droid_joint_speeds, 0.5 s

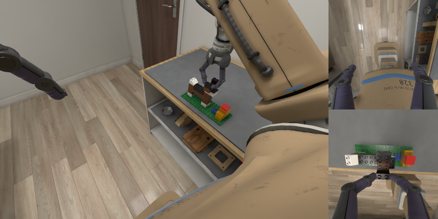R joints 127 -3 108 105 67 29 -13, 336 -485 159, 1 2 -100, -100 -1 -1, 26, tips 0 -23 145, 0 20 146. L joints 170 -6 -120 83 -61 81 -91, 278 51 400, 0 0 -100, 0 -100 0, 126, tips 0 75 146, 0 -74 147. Torso joints 443. Base. Head -38 48. Camera 88 -50 511, 53 -41 -74, -62 -79 0

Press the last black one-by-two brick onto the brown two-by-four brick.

[0.00, 0.00, 0.00, 0.00, 0.00, 0.00, 0.00, 0.63, 0.000, -0.028, 0.004, 0.000, 0.032, 0.005, 0.00, 0.00, 0.00, 0.00, 0.00, 0.00, 0.00, 0.00, 0.000, 0.000, 0.000, 0.000, 0.000, 0.000, 0.000, 0.000, 0.000, 0.000, 0.00, 0.00]
